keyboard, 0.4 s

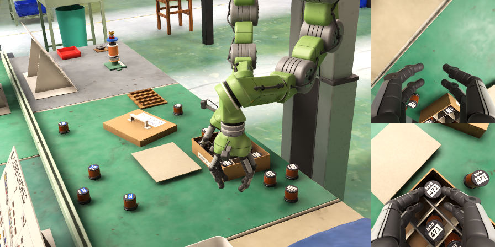R 46 742 1397, -41 90 15, 34 0 94, 30, tips 18 -23 146, 18 23 146, -18 30 146, -18 -29 147. L 95 684 1072, 0 100 0, -94 0 34, 37, tips 18 26 147, 18 -27 147, -18 -26 147, -18 26 146. Base. Camera 779, -2 43 90, 100 5 0

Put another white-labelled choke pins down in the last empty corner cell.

R> d3 r9 s2 thumb 0 -4 1 index 0 3 1 middle 0 -3 0
